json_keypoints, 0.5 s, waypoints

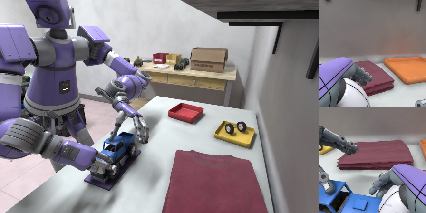R 528 -171 82, -15 60 -79, 97 24 0, 63, tips 15 8 124, 24 86 126, 6 86 125, -10 40 67. L 565 -81 133, 32 -57 -75, -94 -23 -23, 96, tips 22 14 123, 21 -106 124, 4 -106 125, -13 -107 122. Base. Camera 961 -443 475, -54 75 -39, 81 59 2
{"right": {"points": [545.5, -243.4, 176.4, 487.2, -181.4, 82.0, 568.2, -161.3, 82.1], "thumb": [15.0, 7.8, 124.4], "index": [23.9, 86.3, 125.6], "middle": [6.0, 86.2, 125.3], "ring": [-10.1, 40.3, 66.6]}, "left": {"points": [526.2, -11.8, 223.2, 510.4, -94.1, 119.5, 619.9, -66.9, 146.1], "thumb": [21.5, 13.7, 122.6], "index": [21.1, -105.7, 124.2], "middle": [4.0, -106.2, 125.3], "ring": [-12.5, -106.9, 121.5]}, "base": [0.0, 0.0, 0.000]}

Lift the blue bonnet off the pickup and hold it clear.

{"right": {"points": [547.5, -243.4, 173.6, 495.2, -179.8, 79.3, 564.0, -162.8, 79.3], "thumb": [15.1, 14.2, 124.4], "index": [23.8, 78.9, 125.6], "middle": [6.0, 78.6, 125.4], "ring": [-10.1, 40.6, 66.4]}, "left": {"points": [524.4, -13.4, 211.9, 514.8, -92.2, 106.6, 617.5, -66.6, 135.1], "thumb": [-6.1, 7.5, 120.7]}, "base": [0.0, 0.1, 0.000]}
